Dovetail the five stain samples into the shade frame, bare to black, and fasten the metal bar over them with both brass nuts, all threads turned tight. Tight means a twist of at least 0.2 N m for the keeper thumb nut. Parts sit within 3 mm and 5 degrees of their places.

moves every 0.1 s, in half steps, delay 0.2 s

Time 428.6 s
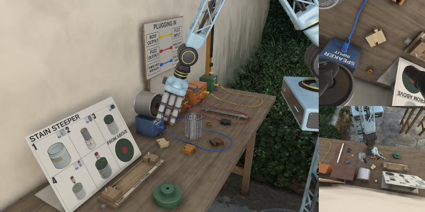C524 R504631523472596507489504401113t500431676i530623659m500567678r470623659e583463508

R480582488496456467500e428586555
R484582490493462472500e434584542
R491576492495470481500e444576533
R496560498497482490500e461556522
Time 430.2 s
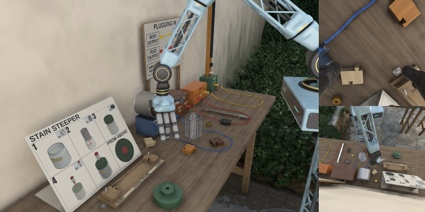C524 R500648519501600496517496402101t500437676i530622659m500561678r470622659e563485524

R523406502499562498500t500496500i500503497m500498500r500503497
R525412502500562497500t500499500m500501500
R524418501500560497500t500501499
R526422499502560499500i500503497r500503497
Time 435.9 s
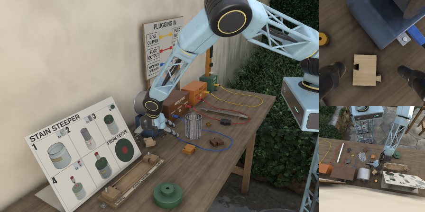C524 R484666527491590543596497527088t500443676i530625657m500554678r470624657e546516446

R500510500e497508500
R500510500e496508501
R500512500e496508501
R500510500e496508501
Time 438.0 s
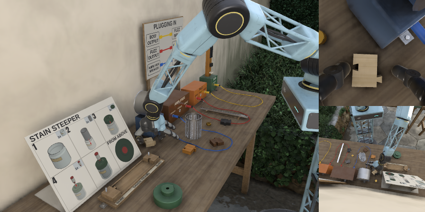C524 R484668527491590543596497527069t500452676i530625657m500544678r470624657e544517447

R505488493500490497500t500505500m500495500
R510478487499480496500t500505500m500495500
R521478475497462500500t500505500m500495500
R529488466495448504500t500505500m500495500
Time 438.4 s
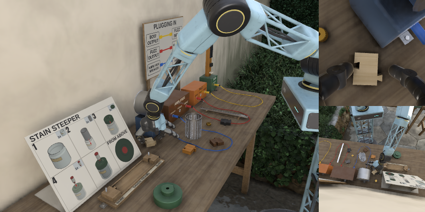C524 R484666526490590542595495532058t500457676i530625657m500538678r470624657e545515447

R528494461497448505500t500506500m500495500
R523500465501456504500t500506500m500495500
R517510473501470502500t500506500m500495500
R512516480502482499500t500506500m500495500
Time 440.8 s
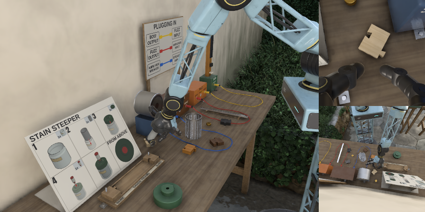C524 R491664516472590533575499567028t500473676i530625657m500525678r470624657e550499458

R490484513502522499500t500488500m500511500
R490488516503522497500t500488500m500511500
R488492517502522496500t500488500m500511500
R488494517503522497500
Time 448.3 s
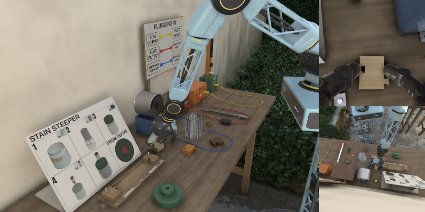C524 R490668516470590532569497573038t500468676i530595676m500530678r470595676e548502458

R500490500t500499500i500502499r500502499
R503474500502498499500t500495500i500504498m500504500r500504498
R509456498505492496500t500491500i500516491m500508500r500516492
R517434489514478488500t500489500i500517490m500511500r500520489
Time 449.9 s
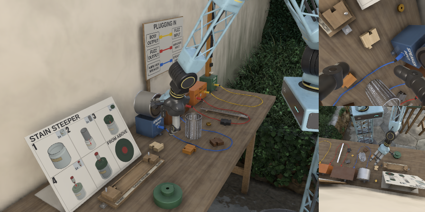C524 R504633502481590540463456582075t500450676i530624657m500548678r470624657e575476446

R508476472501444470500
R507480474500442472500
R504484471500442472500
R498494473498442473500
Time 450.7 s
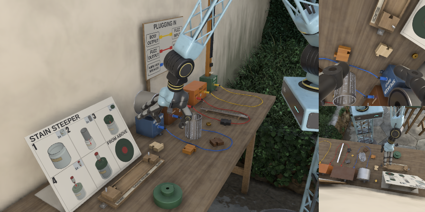C524 R505627490490595529403484517075t500450676i530624657m500548678r470624657e579465471

R483528511496440480500
R483524514496440480500
R484524516496440480500
R483524517493438482500e475524576
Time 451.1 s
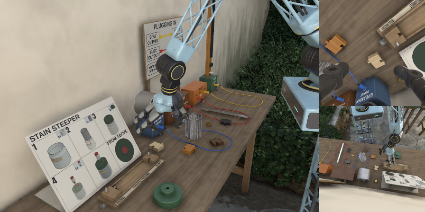C524 R502632491494597524404501472075t500450676i530624657m500548678r470624657e572469483

R487524519492438484500e477526579
R487522519493438485500e480528576
R487524519493438485500
R487524519490438488500
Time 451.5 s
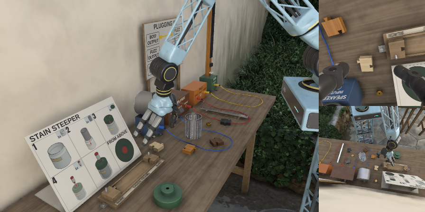C524 R499637495498598518428511432075t500450676i530624657m500548678r470624657e567475498

R490524522489438491500
R490522522489438491500
R487522522491438492500
R486526524489436493500
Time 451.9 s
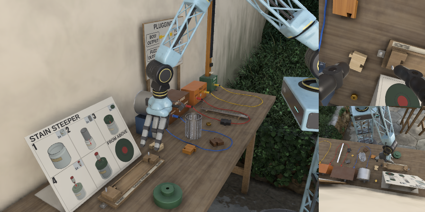C524 R496642499500599511468510406075t500450676i530624657m500548678r470624657e563481514

R489526525491436495500
R488526526490436498500
R489526525490436498500
R489528527490436498500
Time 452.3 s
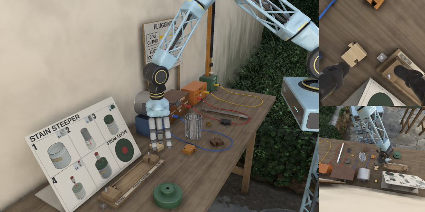C524 R494648504502600504515504401075t500450676i530624657m500548678r470624657e562490529

R489530530492438499500
R489530530493444501500
R490528529496454501500
R492528525498470501500
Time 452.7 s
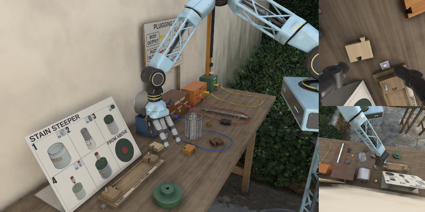C524 R491654509503600499559497419075t500450676i530624657m500548678r470624657e562500544

R492526522498486501500
R496518514500494503500e500518516
hold
R500500500
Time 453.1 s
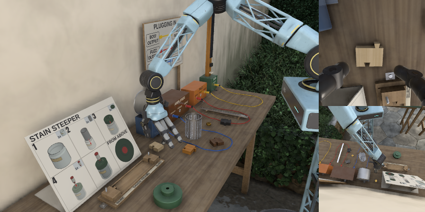C524 R489659515503600497574496432075t500450676i530624657m500548678r470624657e562508552

hold
hold
R503506503502498499500
R504514505502496499500
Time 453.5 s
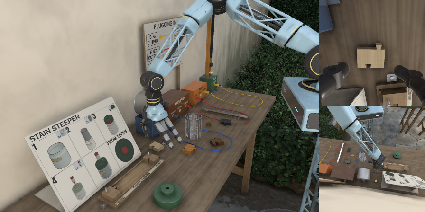C524 R489660515502600498574497433075t500450676i530624657m500548678r470624657e562509553

R504520505499496498500
R502524506
R503524503500498500500
R500520500
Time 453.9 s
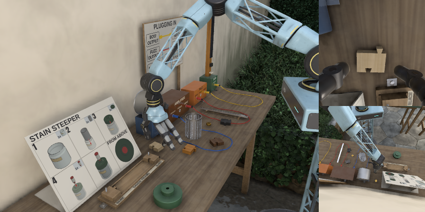C524 R490663516503600497575496434075t500450676i530624657m500548678r470624657e561511553

R500516500
R501512502
R500508500
hold
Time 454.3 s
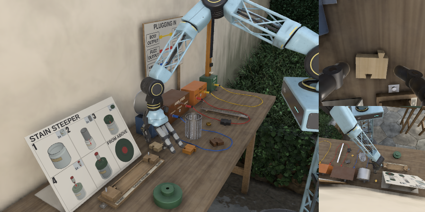C524 R490667516503600498576496435075t500450676i530624657m500548678r470624657e560514553

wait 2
Rt500503500m500497500
Rt500505500m500495500
Rt500505500
Rt500505500m500495500
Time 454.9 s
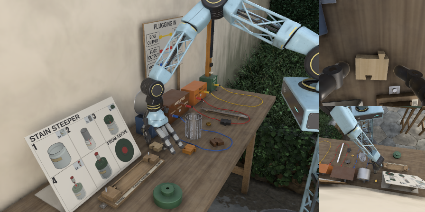C524 R490668516503600498576496435074t500450676i530624657m500548678r470624657e559514553

Rt500505500m500495500
Rt500505500m500495500
Rt500505500m500495500
Rt500505500m500495500
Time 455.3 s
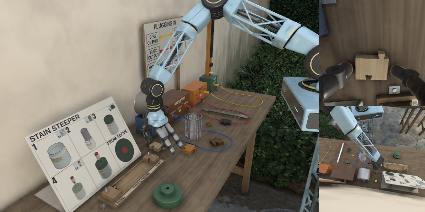C524 R490668516503600498576496435063t500456676i530624657m500542678r470624657e559514553

Rt500505500m500495500
Rt500505500m500495500
Rt500506499i500499501m500491498r500499501
Rt500513497i500495505m500480495r500493506
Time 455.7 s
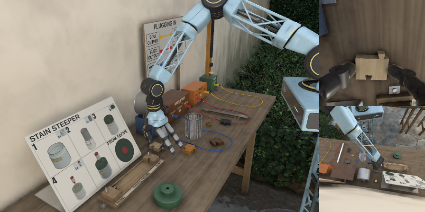C524 R490668516503600498576496435053t500461676i530624657m500537678r470624657e559514553

Rt500519494i500493506m500470490
Ri500491507r500492506
R499492498t500520494i500491507m500469490r500492506
R496476493t500520495i500494504r500492506
R489452481501500507500i500497502r500492505
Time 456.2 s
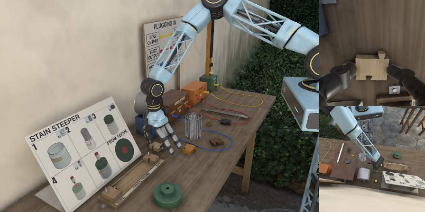C524 R490668516503600498576496435049t500463675i530615665m500535678r470617663e559514553

R479428463502498522500r500492505
R473418449506496532500i500496502r500492505
R475434448504498533500r500492505
R477454451504498530500i500496502r500493504e510430424
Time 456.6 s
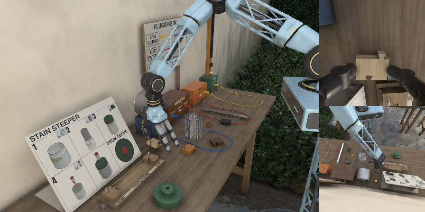C524 R487659512496600499576502435049t500463675i530609670m500535678r470607670e562506549

R477464457503496529500i500495503e506438414
R474462447503496526500e501444405
R464460423503494519500e494464414
R452466405501494510500
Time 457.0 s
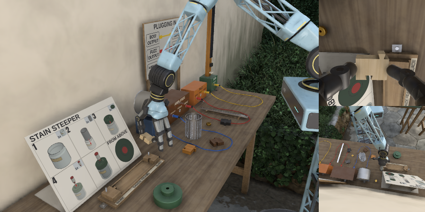C524 R481647502473596502575522437049t500463675i530603673m500535678r470599675e564489532

R444482396499494496500
R447498399499494483500
R455510412498494470500
R462516423498494463500e438588492
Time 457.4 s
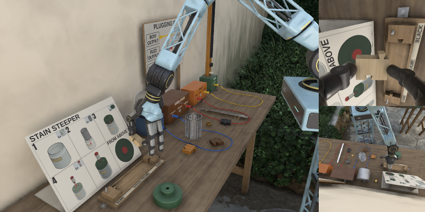C524 R471641483467594501576528441049t500463675i530600674m500535678r470598675e560487520

R466522422498496463500e437586459
R464530407497498466500e433596439
R463538403498498473500e437598428
R469540416e453572425
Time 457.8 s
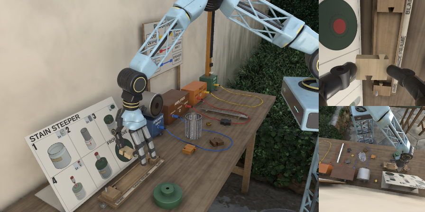C524 R463644465491600499582507443049t500463675i530600674m500535678r470598675e547505518

R479536434500500497500e472546438
R487528453
R490522472
R495512488
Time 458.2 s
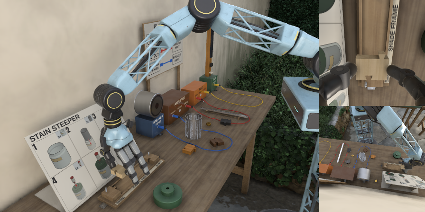C524 R456652447504600498583496444049t500463675i530600674m500535678r470598675e536522503

hold
R501498502
hold
hold
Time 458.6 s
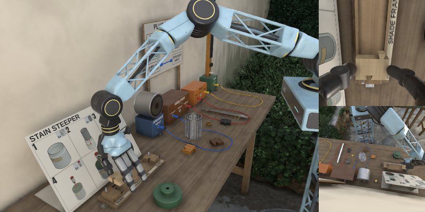C524 R455655443504600498583496444049t500463675i530600674m500535678r470598675e535525500

R500506500
R500512500499498498500
R500518500
R501516502499498498500
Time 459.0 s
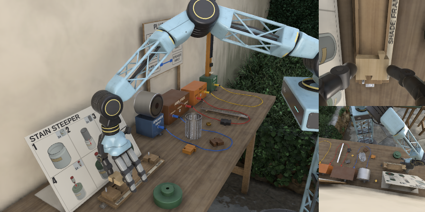C524 R455655444503600498583496444049t500463675i530600674m500535678r470598675e535525500

R501512502
R500510500
R500508500
hold
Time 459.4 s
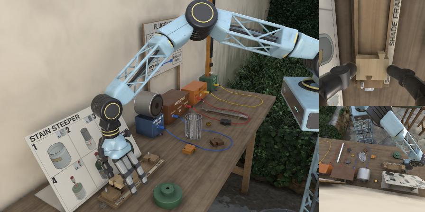C524 R455658444505600497584495445049t500463675i530600674m500535678r470598675e534528500

hold
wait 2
R502502499
R502504499
R501506502
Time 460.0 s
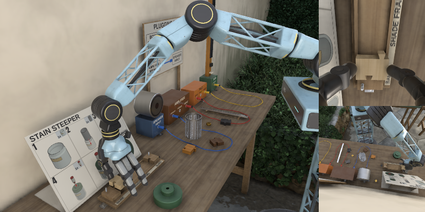C524 R455660444504600497584495445049t500463675i530600674m500535678r470598675e534529500

R501506502
R500506500
R499506498
R500508500
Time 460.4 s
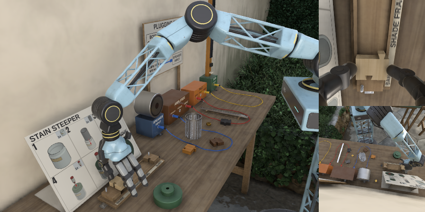C524 R455661444505600498584495445049t500463675i530600674m500535678r470598675e533529500

R500508500
R500508500
R500508500
R500508500
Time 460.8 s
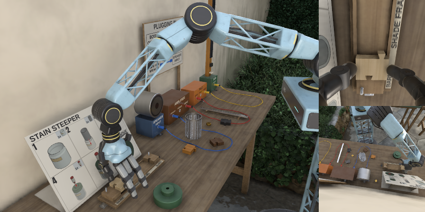C524 R455663444505600497584495445049t500463675i530600674m500535678r470598675e533530500

R500506500
R500506500
hold
hold
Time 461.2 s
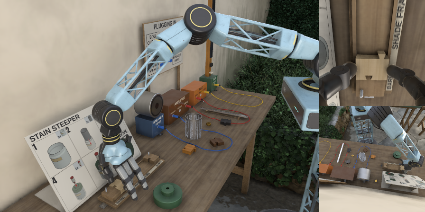C524 R455664443505600497584495445049t500463675i530600674m500535678r470598675e533532499

hold
R500502500t500510498m500484496r500499500
Rt500499500m500499500r500499500
Rm500501500r500501500
R501498502r500501500
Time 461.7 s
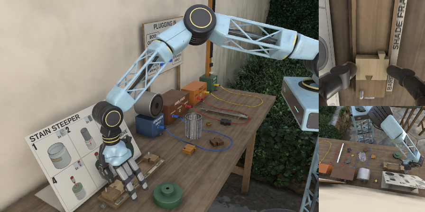C524 R455665443504600497584495445050t500463675i530600674m500536678r470598675e533532499

R501496502t500499500m500500499
R501490502500502500500m500501500
R505478512498506501500t500495500i500502499m500504500r500501499
R509466524499512506500t500491500i500513492m500508500r500513492
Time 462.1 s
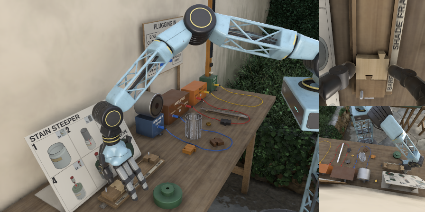C524 R455665444504600497583495445054t500461676i530600674m500538678r470599675e533532499

R516454541496522517500t500490500i500518488m500510500r500516490e531428552
R525448552492528525500i500516488r500516489
R532450560489532530500r500514489
R535456554487532532500i500507494r500511492
